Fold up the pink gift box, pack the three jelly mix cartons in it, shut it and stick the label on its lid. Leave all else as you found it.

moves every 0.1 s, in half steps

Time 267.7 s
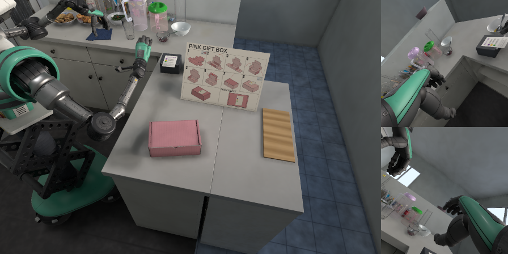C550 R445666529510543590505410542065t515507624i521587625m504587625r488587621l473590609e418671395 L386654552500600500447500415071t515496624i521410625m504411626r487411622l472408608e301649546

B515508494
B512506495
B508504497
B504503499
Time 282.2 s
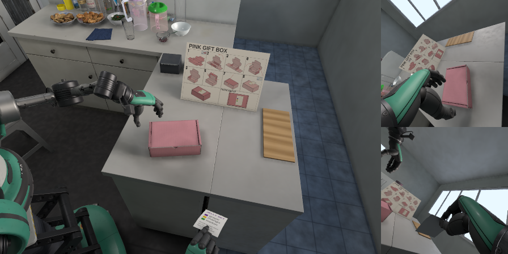C550 R515673297545542579521409537000t515541623i517551625m507545562r490543556l478542551e419655213 L467654390500600500418500442071t515496624i521410625m504411626r487411622l472408608e387649418

hold
hold
R491498543500492500500 L507508516500506502500t500497500i500503500m500503500r500503500l500503501
R482498584500486500500 L518516527498514502500t500491500i500508500m500509500r500508500l500509501
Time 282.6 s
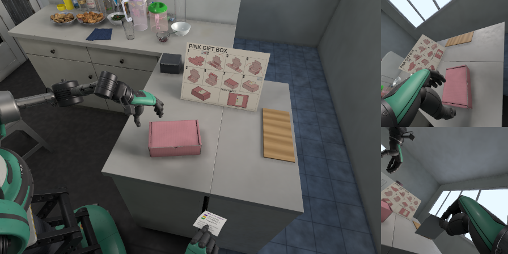C550 R514673301543542580520409537000t515541623i517551625m507545562r490543556l478542551e420655214 L467655391499600500417500444070t515496624i521411625m504411626r487411622l472409609e386649418

R481498600500484500500 L522520532498516502500t500488500i500512500m500512500r500511500l500512501
R481498600500484500500 L522520532498516502500t500489500i500511500m500512500r500512500l500511500
R479498600498482500500 L520518533498516502500t500490500i500512500m500513500r500512500l500510500
R479498598500482500500 L520518533500516502500t500490500i500512500m500511500r500512500l500510500
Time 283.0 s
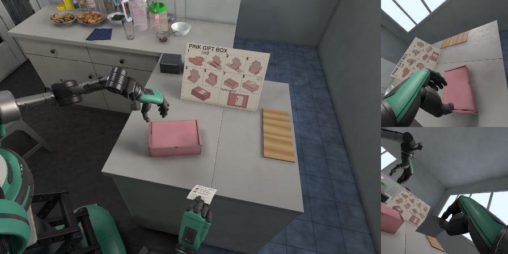C550 R509672323532542585516409540000t515541623i517551625m507545562r490543556l478542551e430656220 L472659398497600499411497454042t515483625i521425626m504426626r487425622l472423610e384650420

R479498598500484500500 L520518533500516502500t500491500i500506500m500506500r500506499l500504500
R479500600500484500500 L522518532498516502500t500497500i500505500m500504500r500504499l500504500
R481500600500482500500 L522518532498516502500t500496500r500501500
R481498602500482500500 L520520533500516502500t500497499i500504499m500502499
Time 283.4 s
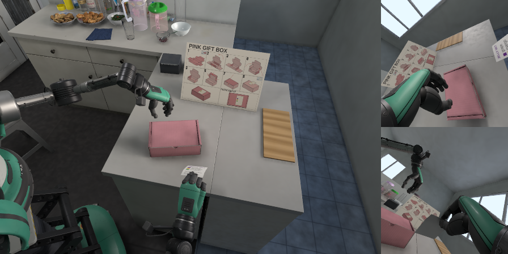C550 R505672345521542588510409541000t515541623i517551625m507545562r490543556l478542551e439663231 L477663405495600499406495466027t515475625i521433626m504433626r487433621l472430610e383650421

R479498602500482500500 L520518531500516502500t500498500i500501500m500500499
R479498602498484500500 L520518531498516502500t500499500
R479498602498484500500 L520518531498516502500
R479498602500482500500 L520518533498514502500
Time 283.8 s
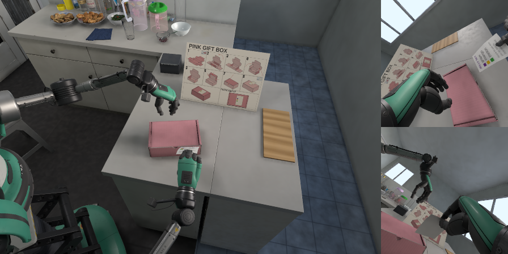C550 R500672367510543590505410542000t515541623i517551625m507545562r490543556l478542551e448667246 L481668412492600499403492477024t515473624i521434626m504434625r487433622l472431610e384650420

R479498602500482500500 L522518532500514502500
R481500602500484500500 L522518532500516502500
R481504598500484500500 L520518531498516502500
R483514590500486500500 L518516529498516502500
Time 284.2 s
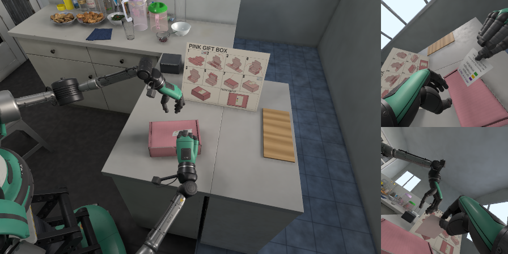C550 R496672389498542591499409542000t515541623i517551625m507545562r490543556l478542551e454668266 L486672419490599499401490489024t515473624i521434626m504434625r487433622l472431610e387647418

R487542567500490500500 L511510519
R493568543
R496572520
R498558506t503508497i502490496
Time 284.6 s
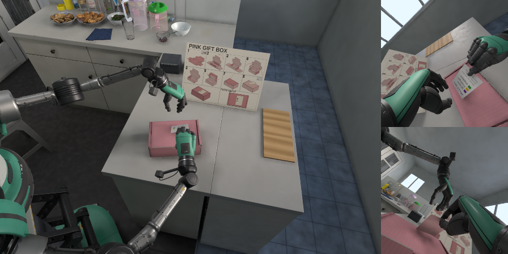C550 R493684399493542590497409542000t515541623i517551625m507545562r490543556l478542551e453672279 L488673421489599499401489493024t515473624i521434626m504434625r487433622l472431610e388646417

R500534500t501503499i501496499
Rt500499500i500501500
Rt500499500
Rt500498500i499502500
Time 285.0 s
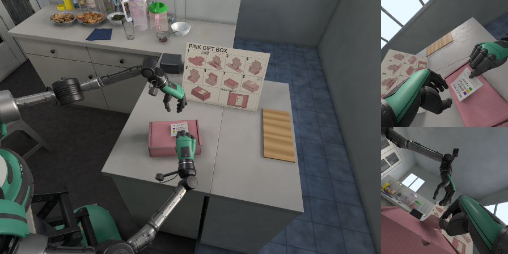C550 R493689399493542590497409542000t515540624i517553625m507545562r490543556l478542551e452673281 L488673421490599499401490493024t515473624i521434626m504434625r487433622l472431610e388646417

Rt500497500i499503500
Rt500494500i499507500m500500502r500499501l500499501
Rt500492501i499507500m500497504r500499502l501497503
Rt500492501m500499505r500498506l501497504
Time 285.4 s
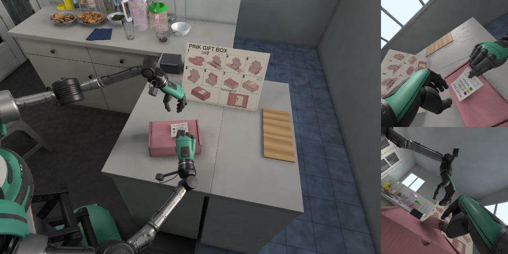C550 R493688399494542590497409542002t515534624i516558625m507545564r490542557l478541552e452673281 L488673421490599499401490493024t515473624i521434626m504434625r487433622l472431610e388646417

Rt500494500m500499507r500499504l501499505
Rt500496500m500500506l500500504
Rm500500505r500498503l500500502
Rr500498503l500500502
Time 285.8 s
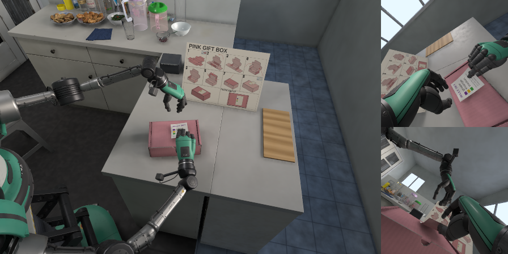C550 R493688399494542590497409542008t515528624i515561625m507543572r490541561l478539557e452673281 L488673421490599499401490493024t515473624i521434626m504434625r487433622l472431610e388646417

R500506498m499500502r500499503
R500514498t500501500r500500502l500500502
R498518500t500502500
R498518502m500500501r500501502
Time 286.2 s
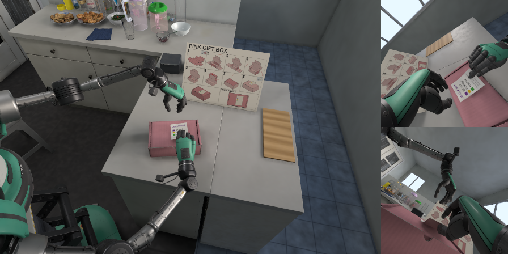C550 R493691399494542590497409542008t515529624i515561625m506543574r490539565l478539559e451674282 L488673421490599499401490493024t515473624i521434626m504434625r487433622l472431610e388646417

Rt500502500l501500501
R500502500t500502500
hold
hold
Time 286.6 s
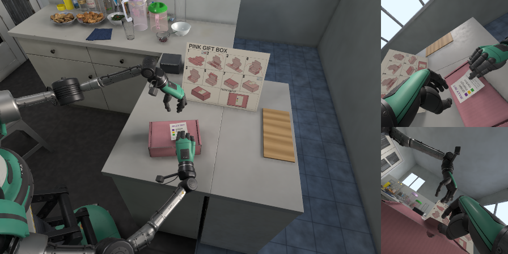C550 R493692399493542590497409542006t515531624i515561625m506543574r490540566l479539560e451674282 L488673421490599499401490493024t515473624i521434626m504434625r487433622l472431610e388646417

hold
hold
R502500500
hold
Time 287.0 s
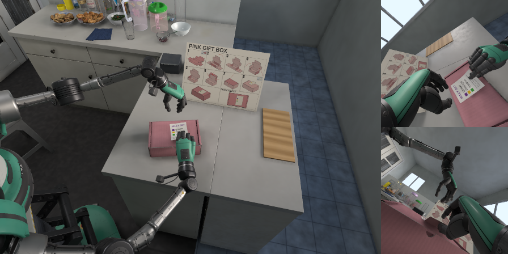C550 R494693399494542590497409542005t515532624i515561625m506543574r490540566l479539560e451674283 L488673421490599499401490493024t515473624i521434626m504434625r487433622l472431610e388646417

Rt500500501
hold
hold
hold
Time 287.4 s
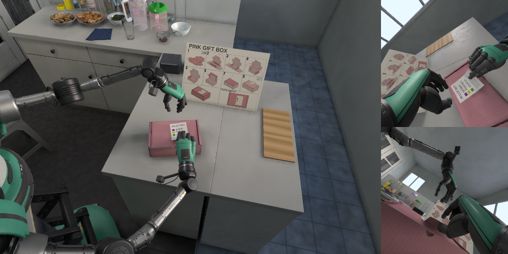C550 R494693399494542590497409542005t515531625i515561625m506543574r490540566l479539560e451674283 L488673421490599499401490493024t515473624i521434626m504434625r487433622l472431610e388646417

hold
Rt500500499 L511534491500496500500
L521568482500492500500
L525580480500490500500
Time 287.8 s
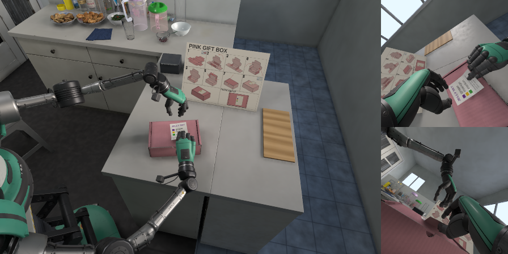C550 R494693399494542590497409542005t515532624i515561625m506543574r490540566l479539560e451674283 L490681420489599499401489490024t515473624i521434626m504434625r487433622l472431610e389649415

L521572484500492500500
L511554489
L502538496502498498500
L500530500
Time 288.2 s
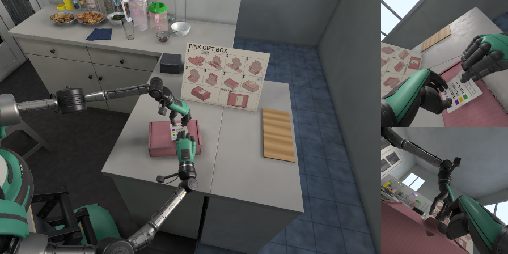C550 R494693399494542590497409542005t515532624i515561625m506543574r490540566l479539560e451674283 L493693417489599498402489486024t515473624i521434626m504434625r487433622l472431610e390653411

Rt499500500 L500530500500500500500
L500518500
R500500496t499496500i499504500
R503500486t500495500i500504500 Li500498500
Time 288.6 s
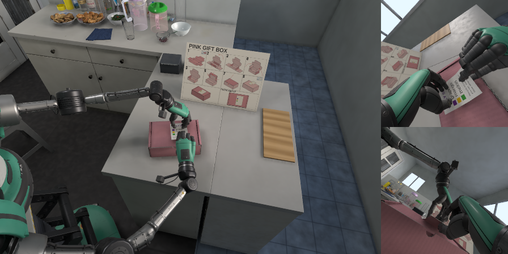C550 R493693399494542590497409542006t514531624i515561625m506543574r490540566l479539560e451674282 L493696417490600499402490486023t515473624i521435625m504434625r487433622l472431610e390654411

R504500474
R505498466t501498500 L498506500
R505498464 Li500496501
R507498463t500502500 Lm500499501
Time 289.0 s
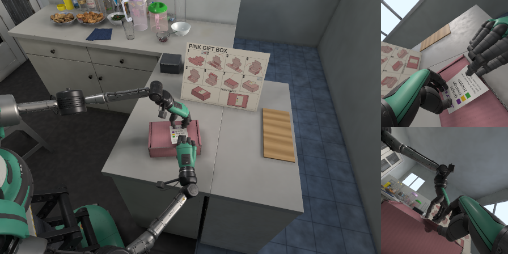C550 R494693393494542590497409542012t515526624i516564625m506543575r490540566l479539560e451675277 L493696417490600499402490486023t515473624i521436625m504434624r487433622l472431610e390654411

R507496461t500503500 Li501496501
R507494455 Li501495501
R506492449 L502506500
R508486445 L516504495i500495502m499498502
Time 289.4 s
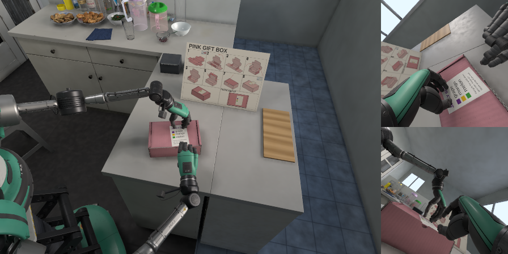C550 R496691383494542590497409542009t515529624i516564625m506543575r490540566l479539560e451674268 L493696417490600499402490486023t515473624i521435625m504435625r487433622l472431610e390654411

R510480441 L529502488
R511470435 L526502470i500494502
R511458431 L517504455
R511448429 L508504447i500497500
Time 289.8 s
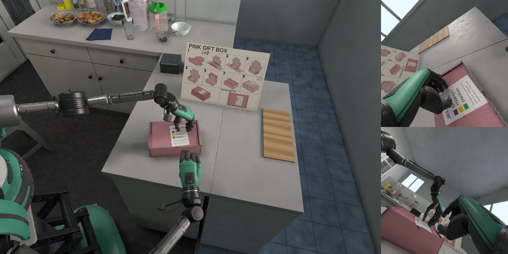C550 R498685369494542590497409542009t515529624i516564625m506543575r490540566l479539560e450670255 L498696412490599498402490486025t515473624i521432626m503434626r487433622l472431610e395651405

R509446433 L506504445i500498500m500498500e505502490
R505464458500498500500 L506502445i500500499
L506502447i500501500m501498500
L497502456i500502500m501500500
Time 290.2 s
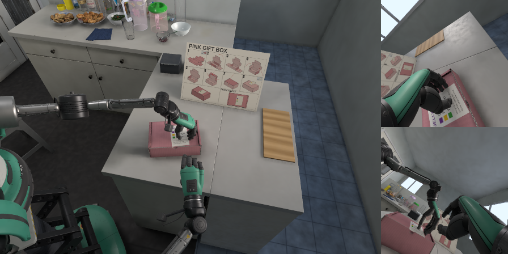C550 R499677359494542590497409542009t515529624i516564625m506543575r490540566l479539560e450665247 L499697400490599499402490486026t515473624i521431626m504433626r487433622l472431610e396652402

L484500469i500503500
L469500482
L461500493i500503499m500501500
L467500512i500503499
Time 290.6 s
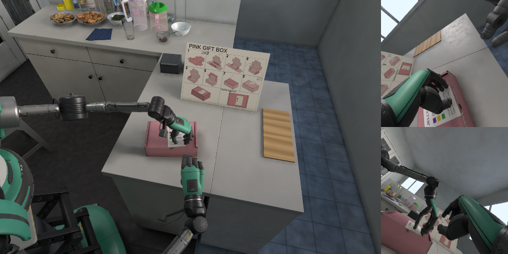C550 R499677360493542590497409542009t515529624i516564625m506543575r490540566l479539560e450665247 L494697396490599499402490486025t515473624i521432626m504433626r487433622l472431610e392657407

L476500532m500501499
L485500545
L490500551i500499500
L492500553
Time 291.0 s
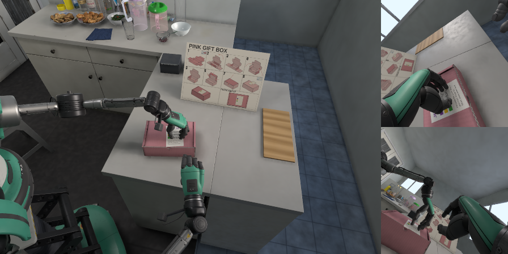C550 R499677360493542590497409542009t515529624i516564625m506543575r490540566l479539560e450665247 L490697404490599499402490486023t515473624i521435625m504434625r487433622l472431610e388658411

L492500553
L492502553
R500500500 L494498551
L496476532i500498501
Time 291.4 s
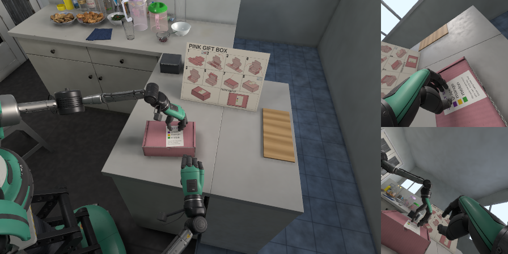C550 R499677360493542590497409542009t515529624i516564625m506543575r490540566l479539560e450665247 L489696415490599498402489486024t515473624i521434625m504434625r487433622l472431610e386657414

L499450510
L505430488
L512422473i500501500
L517416465
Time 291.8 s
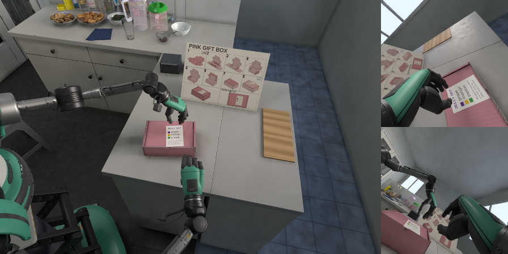C550 R499677360493542590497409542009t515529624i516564625m506543575r490540566l479539560e450665247 L490683414490599498402490486024t515473624i521433626m504434625r487433622l472431610e389651414

L519416460e529448482
L519416460
L517422465
L510452477
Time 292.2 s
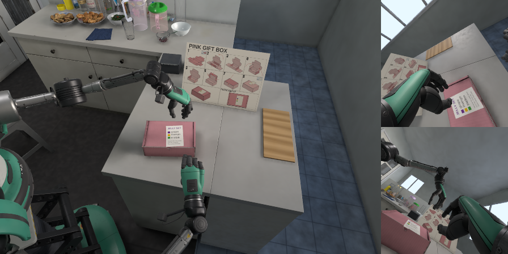C550 R499678360493542590497409542009t515529624i516564625m506543575r490540566l479539560e450665248 L494666406489599498402489486024t515473624i521434626m504434625r487433622l472431610e395640410

L503482492
hold
hold
hold
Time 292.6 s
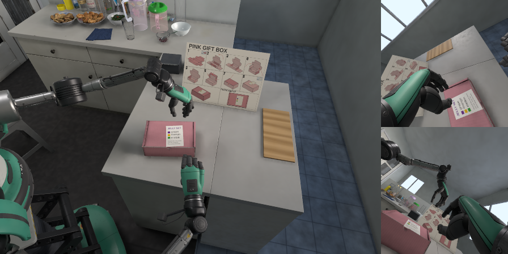C550 R499678360493542590497409542009t515529624i516564625m506543575r490540566l479539560e450665248 L494663405489599498402489486024t515473624i521434626m504434625r487433622l472431610e396639409

L493526509500502496500
L483554519501504492500
L480566528501504492500
L480564528499506492500
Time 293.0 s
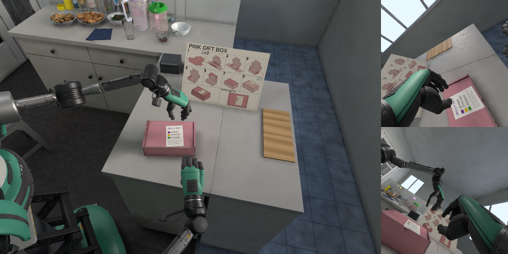C550 R499678360493542590497409542009t515529624i516564625m506543575r490540566l479539560e450665247 L492672409494600499401494488024t515473624i521434626m504434625r487433622l472431610e391647414

L480564524499506492500
L482564523501506492500
L482564523502504494500
L482562523500504494500
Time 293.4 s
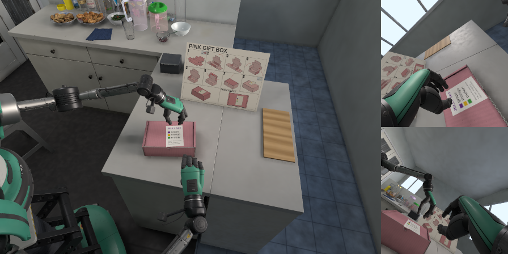C550 R499678360493542590497409542009t515529624i516564625m506543575r490540566l479539560e450665248 L488686414499600500400499492024t515473624i521434626m504434625r487433622l472431610e383657418

L485554519500504494500
L491544513500504496500
L496534504e488510505
L498528500
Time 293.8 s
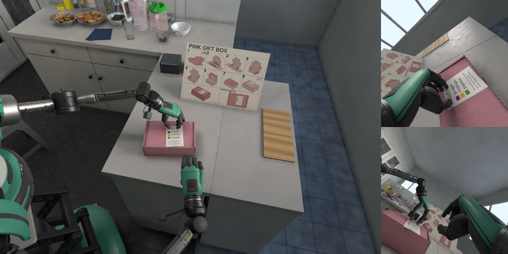C550 R499678360493542590497409542009t515529624i516564625m506543575r490540566l479539560e450665248 L486696417502600500400502495024t515473624i521434626m504434625r487433622l472431610e378662420

L498516500
L498514500
L500502500
L504488500
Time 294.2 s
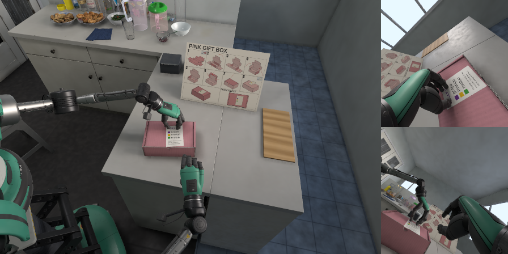C550 R499677360493542590497409542009t515529624i516564625m506543575r490540566l479539560e450665247 L486696417502600500400502495023t515472624i521434626m504434625r487433622l472431610e378662420

L511482489
L518484479
L516500479
L511514487
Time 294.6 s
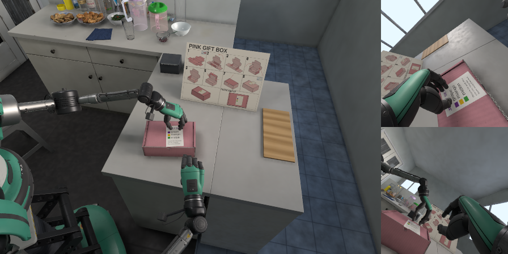C550 R499677360493542590497409542009t515529624i516564625m506543575r490540566l479539560e450665247 L489694414502600500400502494024t515473624i521434626m504434625r487433622l472431610e381661418

R500500500 L506522494
L502522500
L498516500
L498514500
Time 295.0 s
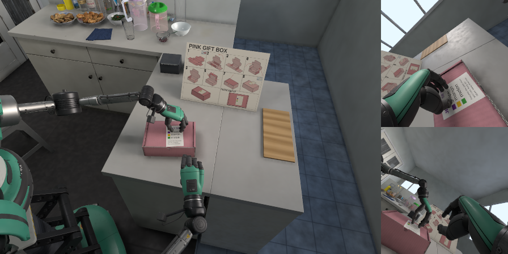C550 R499677359493542590497409542009t515529624i516564625m506543575r490540566l479539560e450665247 L490697413503600500400502495023t515472624i521434626m504434625r487433622l472431610e381661417

L500502502
L500488500
L491482489
L480486477
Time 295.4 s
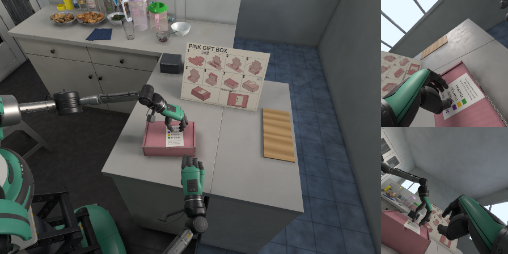C550 R500678360493542590497409542009t515529624i516564625m506543575r490540566l479539560e450665247 L489695412502600500400502495024t515473624i521434626m504434625r487433622l472431610e381661418

L480502479
L489512487
L498522494
L500524498
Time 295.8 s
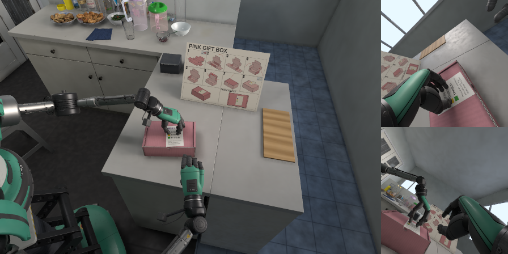C550 R499677360493542590497409542009t515529624i516564625m506543575r490540566l479539560e450665247 L487697409502600500400502494024t515473624i521434626m504434625r487433622l472431610e379664418

L500518500
L500516500
L500502502
L502488500
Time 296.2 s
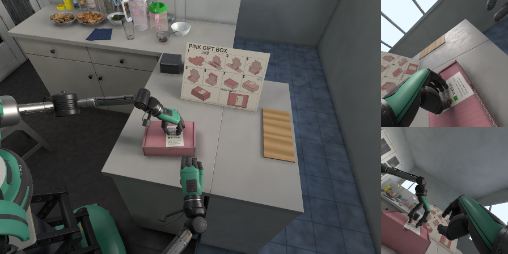C550 R499677359493542590497409542009t515529624i516564625m506543575r490540566l479539560e450665247 L486697408502600500400502495023t514472624i521434626m504434625r487433622l472431610e379664418

L513484491
L520486478
L516500479
L509512487
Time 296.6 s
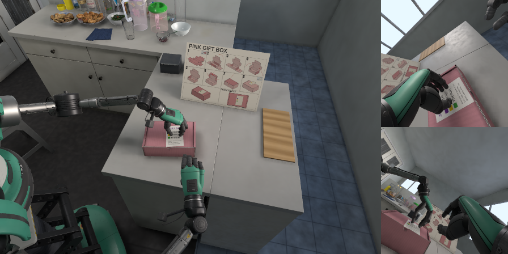C550 R499677359493542590497409542009t515529624i516564625m506543575r490540566l479539560e450665247 L490695405502600500400502495024t515473624i521434626m504434625r487433622l472431610e382662416

L506520496
L502522500
L498518502
L498516502
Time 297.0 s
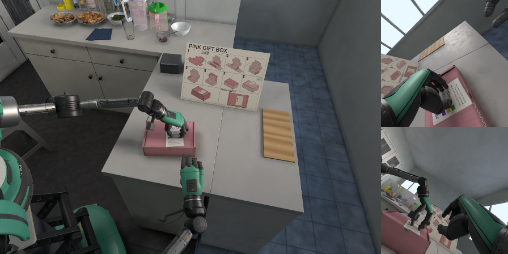C550 R499677359493542590497409542009t515529624i516564625m506543575r490540566l479539560e450665247 L490697404503600500400503495024t515473624i521434626m504434625r487433622l472431610e382663415

L500502502
L500488500
L491484489
L482486477e487502511
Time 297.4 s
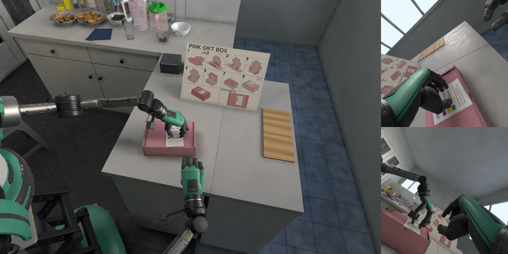C550 R500678360493542590497409542009t515529624i516564625m506543575r490540566l479539560e450665247 L490695404502600500400502495024t515473624i521434626m504434625r487433622l472431610e382663415

L480502479
L489512487
L496522494500500500500
L500522498
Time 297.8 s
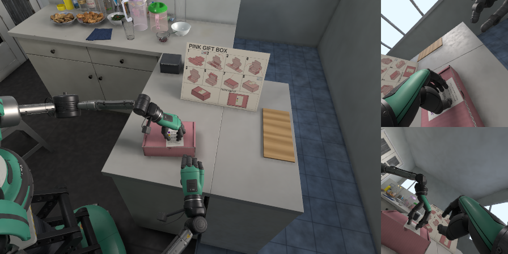C550 R499677360493542590497409542009t515529624i516564625m506543575r490540566l479539560e450665247 L487697400503600500400503495024t515473624i521434626m504434625r487433622l472431610e380665416

L498518502
L498516502
L500502502
L504490500
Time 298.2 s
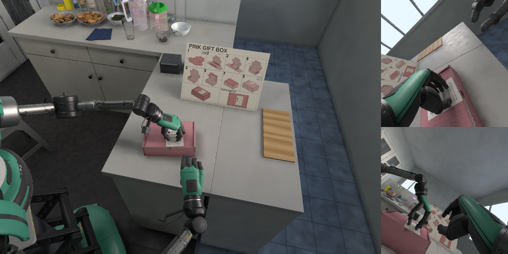C550 R499677359493542590497409542009t515529624i516564625m506543575r490540566l479539560e450665247 L487697400502600500400502495023t515472624i521434626m504434625r487433622l472431610e380665416

L511484491
L517486481
L514500479
L509512489
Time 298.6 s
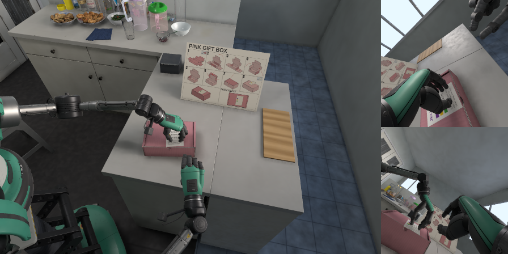C550 R499677359493542590497409542009t515529624i516564625m506543575r490540566l479539560e450665247 L490695397502600500400502494024t515473624i521434626m504434625r487433622l472431610e383663414

L504520496
L500524500
L498518500
hold
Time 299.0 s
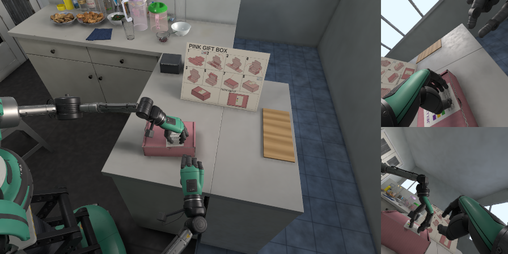C550 R499677359493542590497409542009t515529624i516564625m506543575r490540566l479539560e450665247 L490697397503600500400503495023t515472624i521434626m504434625r487433622l472431610e383664413

hold
hold
L500518502
Lt501501501
R504502502
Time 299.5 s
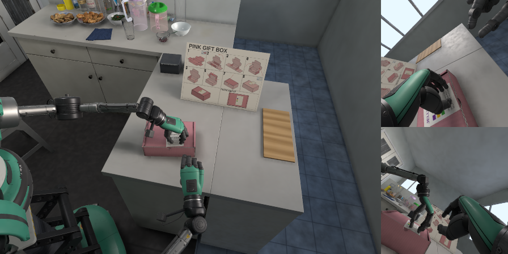C550 R499677359493542590497409542009t515529624i516564625m506543575r490540566l479539560e450665247 L490697397502600500400502495023t514472624i521434626m504434625r487433622l472431610e383664413

hold
Lt502501501
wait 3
L500514502
L498486502
L496456502t502504500i500498500m500497501r500498500l500498500
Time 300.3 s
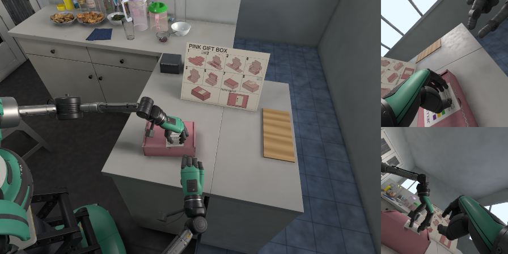C550 R499678360493542590497409542009t515529624i516564625m506543575r490540566l479539560e450665248 L490696397502600500400502495024t516473625i521434626m504434625r487433622l472431610e384664413

L490440505t500509500i500492500m500492501r500492500l500493500
Rt500497500i499503500 L478446506t499513499i500487499m500487500r500489500l500488500
Rt500491500i499509500 L468460506t499516500i500484500m500485500r500488500l500484500
Rt500486500i499514500 L465470509t499517500i500483500m500484500r500486500l500486499
